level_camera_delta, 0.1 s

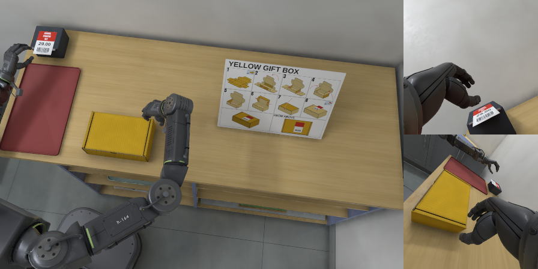R -166 1155 491, -4 100 -4, -90 -2 44, 40, tips 12 13 104, 17 65 105, 4 66 105, -10 66 102, -23 68 92. L -667 1149 774, 48 46 75, -4 86 -51, 27, tips 13 -20 104, 17 -60 105, 4 -59 105, -10 -60 102, -23 -62 92. Base. Camera 1303, 0 93 35, 100 0 0

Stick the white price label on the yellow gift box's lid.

R500500500500500500499t500500500i500500500m499499500r500500500l500500500 L501535509500500500499t500500500m500500500l500500500 B500500500
